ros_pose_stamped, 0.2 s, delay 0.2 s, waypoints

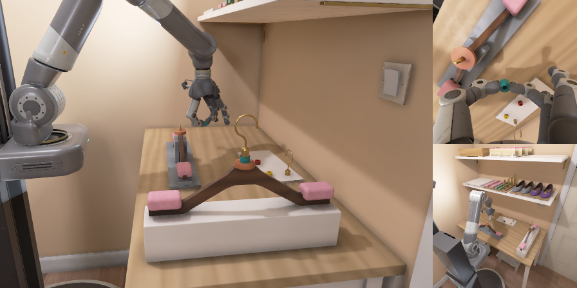R 573 160 144, 4 2 -100, 84 55 5, 15, tips 0 -21 157, 30 96 176, 0 18 159, -30 95 176. Base. Camera 292 -1016 470, 26 91 -32, 96 -26 2
pose: {position: {x: 0.5730, y: 0.1599, z: 0.1444}, orientation: {x: 0.476, y: 0.879, z: 0.020, w: 0.014}}
gripper: {position: 0.0152}
thumb: {thumb_x: 0.0000, thumb_y: -0.0206, thumb_z: 0.1572}
index: {index_x: 0.0303, index_y: 0.0960, index_z: 0.1757}
middle: {middle_x: 0.0000, middle_y: 0.0179, middle_z: 0.1588}
ring: {ring_x: -0.0303, ring_y: 0.0946, ring_z: 0.1760}
base: {forward: 0.0000, left: 0.0000, turn_left: 0.000}

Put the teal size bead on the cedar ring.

pose: {position: {x: 0.4949, y: 0.1541, z: 0.1764}, orientation: {x: 0.470, y: 0.883, z: 0.018, w: 0.008}}
gripper: {position: 0.0006}
thumb: {thumb_x: 0.0000, thumb_y: -0.0149, thumb_z: 0.1550}
index: {index_x: 0.0303, index_y: 0.0946, index_z: 0.1765}
middle: {middle_x: 0.0000, middle_y: 0.0105, middle_z: 0.1557}
ring: {ring_x: -0.0303, ring_y: 0.0940, ring_z: 0.1759}
base: {forward: 0.0001, left: 0.0000, turn_left: 0.000}
